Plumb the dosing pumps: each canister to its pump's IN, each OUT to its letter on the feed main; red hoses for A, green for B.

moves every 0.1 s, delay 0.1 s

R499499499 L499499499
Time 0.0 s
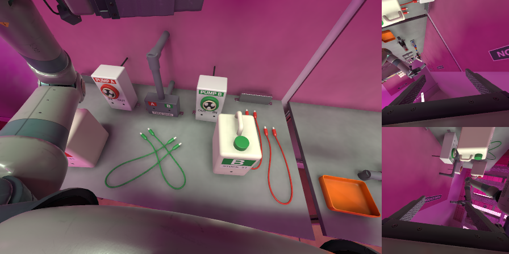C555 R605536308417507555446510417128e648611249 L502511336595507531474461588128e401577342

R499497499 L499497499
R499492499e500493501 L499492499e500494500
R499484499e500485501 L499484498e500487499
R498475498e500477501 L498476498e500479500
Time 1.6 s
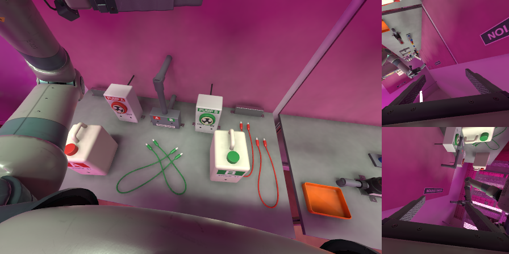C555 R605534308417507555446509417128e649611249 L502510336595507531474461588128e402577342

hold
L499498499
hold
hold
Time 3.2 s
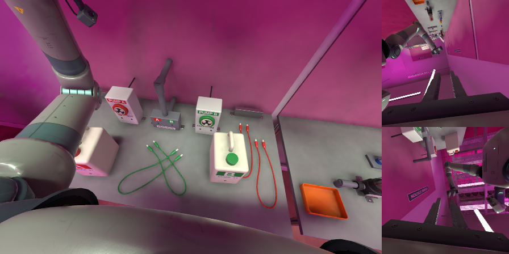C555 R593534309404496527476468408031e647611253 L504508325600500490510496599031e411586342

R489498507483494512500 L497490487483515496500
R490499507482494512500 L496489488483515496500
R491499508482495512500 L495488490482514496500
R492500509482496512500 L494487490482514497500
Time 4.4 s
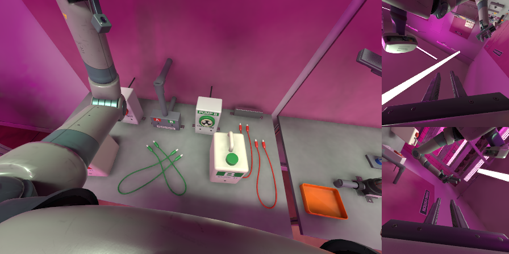C555 R586536321408472527512414451031e644617246 L500496318582468453557550565031e428599341

R498508515480502510500 L493486504480511498500
R499509516481503510500 L493487506480511499500
R499510516481503510500 L493486506480511499500
R499511516481503510500 L493487508479511499500
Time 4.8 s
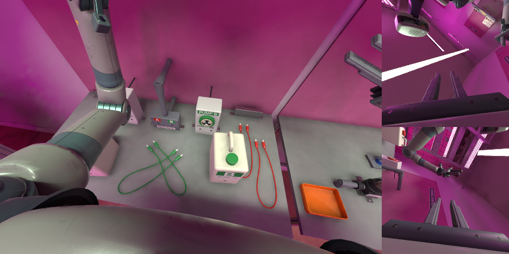C555 R586539327413468537522406473031e645617240 L498491320574454451566562542031e431603339

R500511516480503510500 L494488510479510499500e508512493
R500512516480504510500 L495488511479510499500
R501514515480505510500 L495489512479509500500
R501515515481505510500 L496490513479509500500
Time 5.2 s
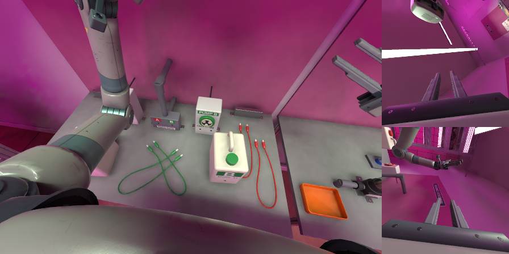C555 R586544334418468548534406495031e648614233 L496487324568441456570569516031e433607337

R501516515481505509500 L496490514479509500500
R501516515480505509500 L497492516479509500500
R502517514480505509500e514478484 L498493517479508501500
R502519513480505510500e514476485 L499494518479508501500
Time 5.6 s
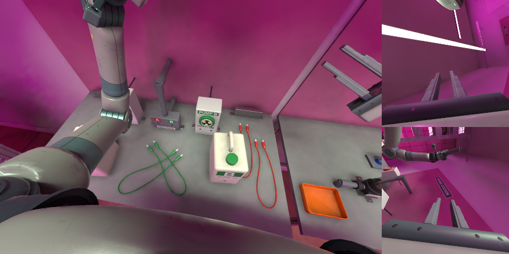C555 R587550339425473560545412515031e652609226 L496484330563431465570570489031e431610335

R502519513481505510500 L499495518478507501500
R501520512481505509500 L500497520478507501500
R501520512481506509500 L501499521478507502500
R501521511480506509500 L502500521478507503500
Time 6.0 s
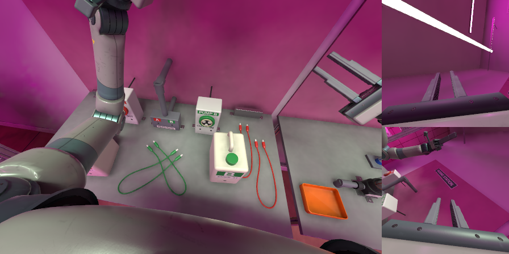C555 R588557345432480570556424532031e657599220 L496482337562424479567565464031e424610334

R501521510480506510500 L502502522478506503500
R502522510481506510500 L503504522478505503500
R501522509481506510500 L504506522478505503500
R500523508481506509500 L505507522478505504500
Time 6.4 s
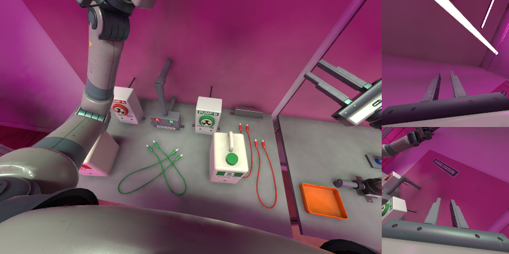C555 R589565349439490579567441544031e663584218 L498484345563423495562554443031e412607333

R500522507481506509500 L505509522478504504500
R500520505483506508500 L505510520481503504500
R500517503486505507500 L504510517484502504500
R501515502488504506500 L504510515486502504500
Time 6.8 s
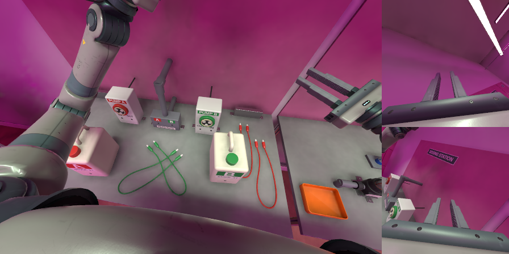C555 R589573352446501584576459550031e668569221 L500487353567426511556540428031e398597332

R501514502488504506500 L504510514486502504500
R500514501488504506500 L505510513486501504500
R499515501488504507500 L505511513486501504500
R498518501486505508500 L505514515484501504500e478469498
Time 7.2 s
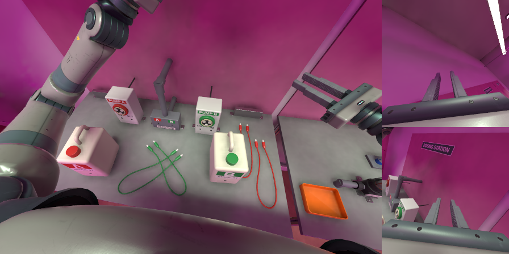C555 R589578353450510586582473551031e669561224 L502491359570432522553529420031e389589331

R497521502484505509500 L507520517481501506500
R495523502482506509500 L508525519479501507500
R494524502481506510500 L508528520479500508500
R492524501481506510500 L507530520479500509500
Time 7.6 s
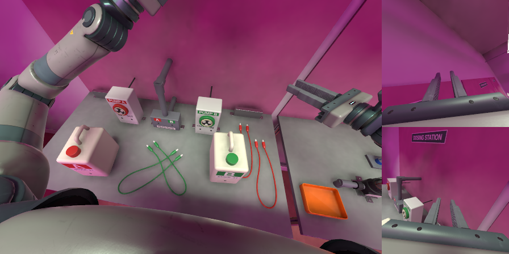C555 R588586355454523586588495548031e669560229 L506500366575445537550511414031e380574330

R491523501481506511500 L507532519479499509500
R489522501481506511500 L506535518479499510500
R487521501481506511500 L506538516479498511500
R485520501481505510500 L505540514479498512500
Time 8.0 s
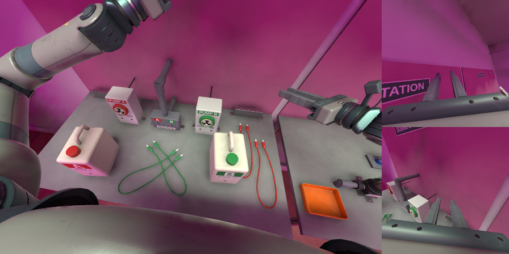C555 R586594356456535583590515541031e669561233 L508510373579462548551496414031e376565329

R485519501481506510500 L504542513480497512500e491463497
R484518501480506509500 L502543512480497513500
R482517501480506509500 L501545511481497513500
R480516501480506508500 L499547509481496514500
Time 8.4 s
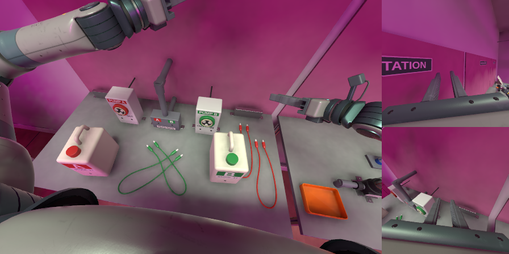C555 R580601356457549576589534529031e668564242 L510526378581487557555482418031e373553328

R478515501480506508500 L497549508482496515500
R476513501480506507500 L495550505482496515500
R474511501479506505500 L494551503483496516500e503474501
R473509501479507503500 L492552502483495516500e506477503
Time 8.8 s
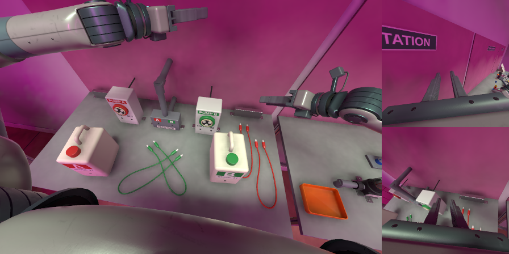C555 R573607357457563565587548512031e665567254 L509543381578514561563475426031e373544327

R473507501479508500500 L490552501484495517500e507478504
R475505501481509497500 L487553499484496517500e509482504
R477501501482510494500 L486553497484496517500e509483505
R481498501485511490500 L483552494485496517500e510485505
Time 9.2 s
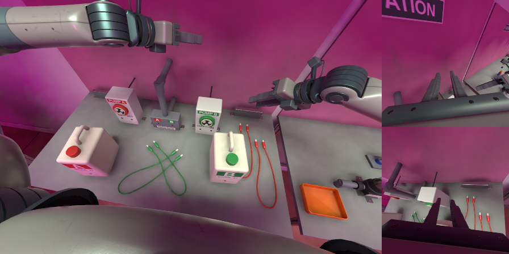C555 R564609358463577551587548490031e658568272 L505562381569541560571474435031e375537328

R486495501488512487500 L481552492485496518500
R492493502491513485500 L479551490485496518500
R497491502494514484500e465479549 L478550489485497518500
R501489503498515483500e468475543 L477549487485497518500
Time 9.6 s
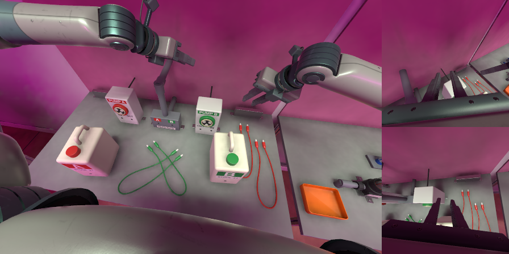C555 R559608358483589543590531471031e648564291 L499581379555565553579479443031e378532329

R505487503501515483500 L475547485485497519500
R507487503503514485500 L476541484487497517500
R507488502504512487500 L479534485489498515500e512495508
R505491501503508491500 L485523489492499510500
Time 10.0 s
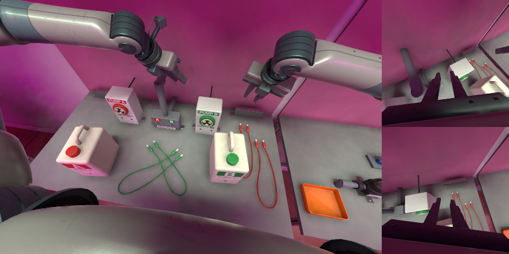C555 R561604360509589545588514455031e637556305 L490597374538583541585487449031e382530332

L492512494
hold
L500500498
hold
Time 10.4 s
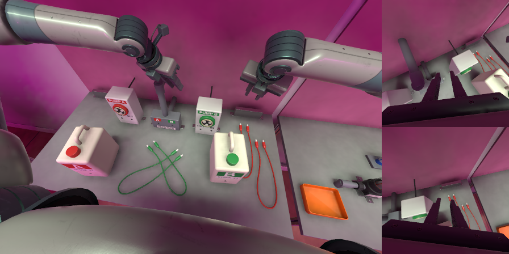C555 R562602360516587546587510451031e633553309 L487602372532587537586490450031e383530333

hold
hold
hold
R500499497 L501498498
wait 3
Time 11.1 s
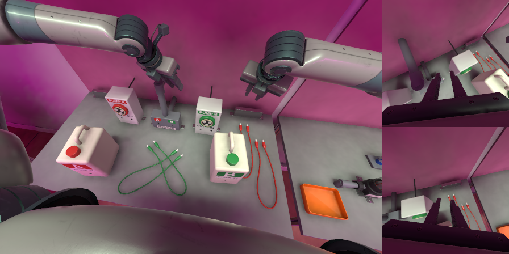C555 R562602360516587546587510451031e633553309 L488602372532587537586490450031e384530333

hold
B497503500
B489509500
B479518500
B470527500
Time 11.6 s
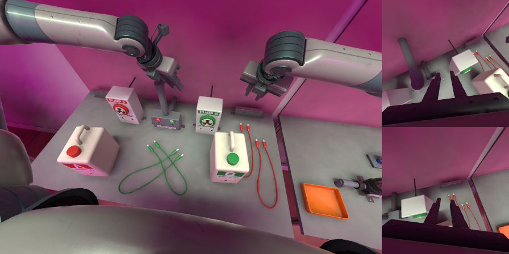C555 R561603360516587546587510451031e631553307 L487602372531588537586490450031e382530332

B462534500
R494497497 B457538500
B455540501
B455540501
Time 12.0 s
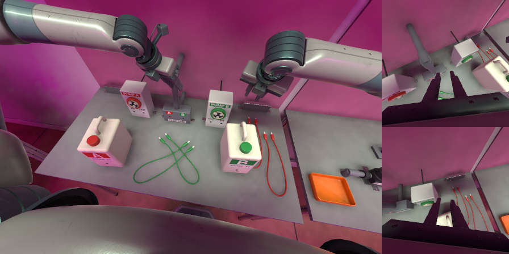C555 R561602359516587546587510451031e632553309 L487602371532587537586490450031e383530332

B458537500
B463532500
B470526500
B479518500
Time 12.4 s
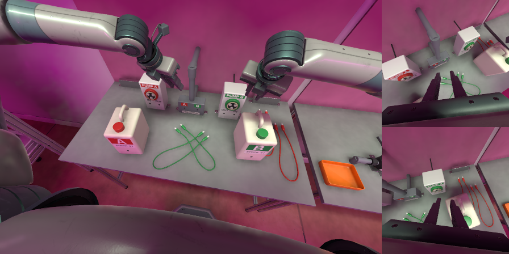C555 R562602360516587546587510451031e634554309 L488602372532587537586490450031e385530334

B490509500
hold
hold
hold
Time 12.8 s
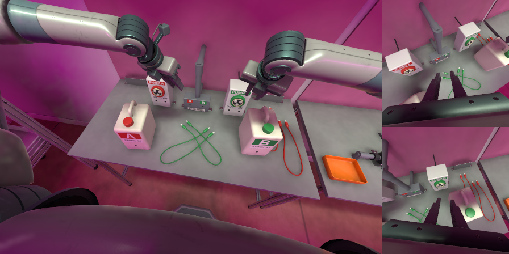C555 R562602361516587546587510451031e634554310 L489602373532587537586490450031e385530334

hold
hold
hold
hold
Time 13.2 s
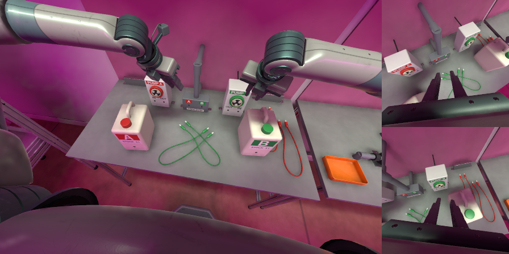C555 R562602360516587546587510451031e632553309 L488602372532587537586490450031e383530333

hold
hold
hold
hold
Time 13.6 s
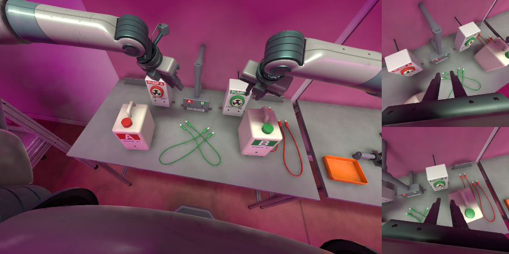C555 R562602360516587546587510451031e632553309 L488602372532587537586490450031e384530333

R499500498 L501501498500500500539
R495509500499502502500 L507511498500502501500
R490520501498504505500 L515524498499505502500
R485532503496505508500 L524539497499508504500
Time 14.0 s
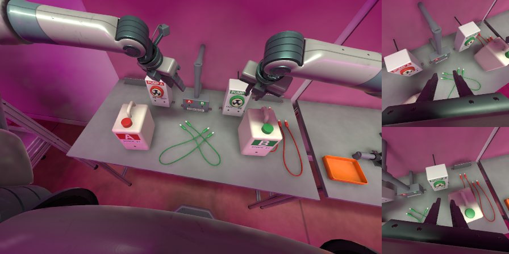C555 R561603360516587546586510451031e632554309 L488603372532587537586490450064e384530334

R482540504496506510500 L530548496498509504500e536522524
R480544504496507511500 L534553495499510505500e539523525
R479544503497507511500 L534553495499510504500
R479543503497506511500 L533554494499510504500
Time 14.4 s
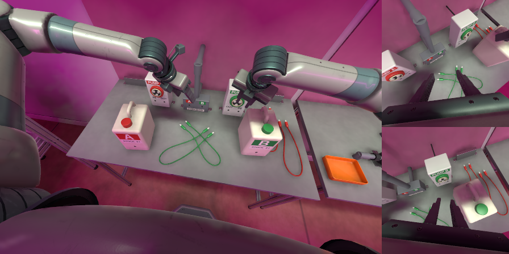C555 R555616361509591540581517444031e630564310 L498619371531590531580493441070e395537341

R479543503497506511500e493532497 L532554495499510504500
R479543503497506511500e495531495 L532555495499510505500
R479543503498506511500e495531494 L532554496500509505500
R481540503499505511500 L530554496500509504500
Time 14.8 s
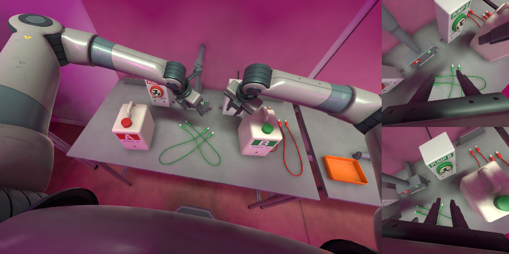C555 R547632363500593536573524436031e627576309 L510639370529592526573496431070e410548348

R482537503499505510500 L528552496500508503500e541531508
R485529502499504508500 L522547496500507503500e535528505
R488522500499503506500 L517540497500505502500
R493512500500501504500 L510531498
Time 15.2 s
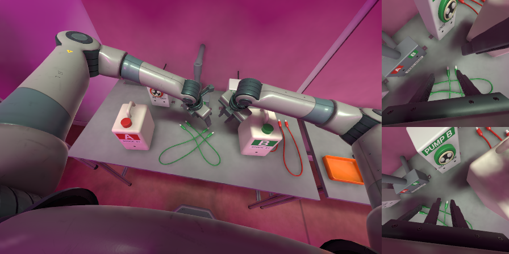C555 R541646364491594534566531431031e624586307 L520658369527594522565499424070e424558352

L504524499
R498500499 L501514499
L500507499
hold
